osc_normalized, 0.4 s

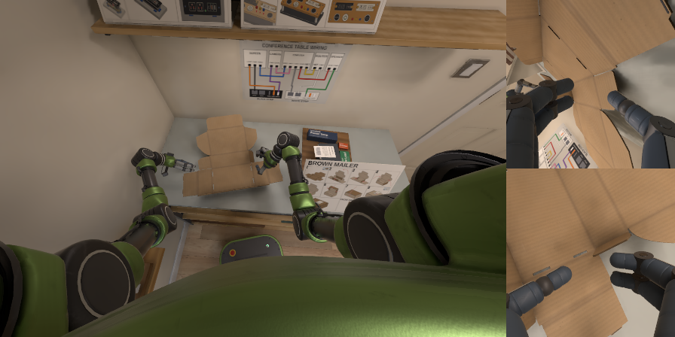R 542 -117 105, 44 44 -78, 88 -37 28, 40, tips 0 -29 129, 12 28 131, -12 28 131. L 597 245 70, -10 -80 -59, 73 34 -59, 40, tips 0 29 145, 12 -28 147, -12 -28 146. Base. Camera 97 -11 892, 46 -9 -89, -18 -98 0

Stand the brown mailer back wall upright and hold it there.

[0.052, -0.019, -0.002, 0.183, 0.211, -0.293, 0.37, 0.000, 0.000, 0.000, 0.000, 0.000, 0.000, 0.000, 0.000, 0.000, 0.000, 0.000, 0.000, 0.000, 0.000, 0.000, 0.37, 0.000, 0.000, 0.000, 0.000, 0.000, 0.000, 0.000, 0.000, 0.000, 0.000, 0.000, 0.000]
